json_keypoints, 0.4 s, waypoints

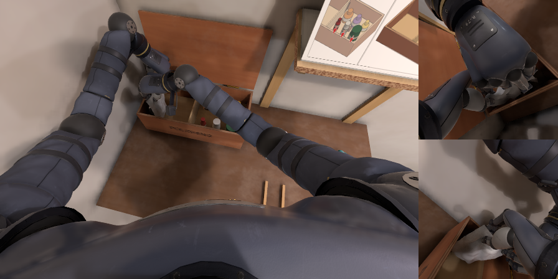R 539 173 159, 25 25 -93, 23 92 31, 0, tips 15 37 126, 24 51 126, 7 52 127, -10 43 56, -22 42 51. L 626 146 160, 24 26 -93, 23 92 31, 0, tips 14 -36 125, 25 -50 126, 7 -51 126, -10 -43 56, -22 -42 51. Base. Head -6 66. Camera 110 -6 691, 41 -4 -91, -10 -100 0
{"right": {"points": [509.2, 142.5, 270.9, 537.1, 163.5, 155.6, 541.7, 181.9, 161.8], "thumb": [14.5, 36.8, 125.9], "index": [24.3, 51.5, 125.7], "middle": [7.1, 52.2, 127.0], "ring": [-10.0, 43.1, 55.9], "little": [-21.8, 41.8, 51.1]}, "left": {"points": [597.0, 115.3, 272.6, 628.5, 155.6, 163.6, 623.9, 137.2, 157.3], "thumb": [14.3, -35.8, 125.2], "index": [24.6, -49.9, 125.6], "middle": [6.9, -51.1, 126.2], "ring": [-9.7, -42.9, 55.8], "little": [-21.8, -41.8, 51.1]}, "base": [0.0, 0.0, 0.000], "head": [-0.100, 1.149]}

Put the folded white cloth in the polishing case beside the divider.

{"right": {"points": [506.3, 140.5, 235.0, 534.9, 162.9, 120.2, 539.3, 181.3, 126.6], "thumb": [16.5, 53.9, 120.4], "index": [22.4, 44.8, 123.4], "middle": [5.7, 42.9, 122.4], "ring": [-10.2, 43.4, 55.7], "little": [-21.2, 41.1, 51.3]}, "left": {"points": [594.3, 114.7, 234.8, 626.2, 155.3, 126.1, 621.7, 136.9, 119.7], "thumb": [15.7, -49.6, 121.2], "index": [21.9, -43.5, 123.2], "middle": [6.0, -44.1, 122.6], "ring": [-10.2, -42.5, 55.9], "little": [-21.3, -41.1, 51.4]}, "base": [-0.1, 0.0, 0.000]}
